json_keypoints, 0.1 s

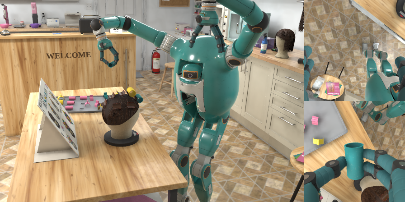R 411 -365 301, -18 31 -93, -46 82 36, 21, tips 0 -19 144, 12 20 146, -12 20 146. L 467 315 497, 0 0 -100, 0 -100 0, 126, tips 0 75 145, 12 -74 147, -12 -74 147. Base. Camera 1582 1044 722, -69 -64 -34, -68 73 2
{"right": {"points": [432.3, -402.3, 412.9, 420.1, -382.1, 293.4, 401.2, -348.4, 308.2], "thumb": [0.0, -18.9, 144.1], "index": [11.5, 19.6, 146.3], "middle": [-11.5, 19.6, 146.0]}, "left": {"points": [467.1, 314.3, 616.5, 467.1, 241.6, 496.3, 467.0, 387.7, 496.7], "thumb": [0.0, 75.1, 145.5], "index": [11.5, -74.1, 146.5], "middle": [-11.5, -74.1, 146.5]}, "base": [0.0, 0.0, 0.000]}

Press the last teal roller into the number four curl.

{"right": {"points": [432.9, -402.3, 412.5, 417.4, -376.3, 295.6, 405.1, -354.4, 305.2], "thumb": [0.0, 10.3, 128.5], "index": [11.5, -5.4, 135.2], "middle": [-11.5, -3.8, 135.6]}, "left": {"points": [467.8, 314.3, 616.3, 467.8, 241.6, 496.2, 467.6, 387.7, 496.5]}, "base": [11.5, -3.0, 0.038]}
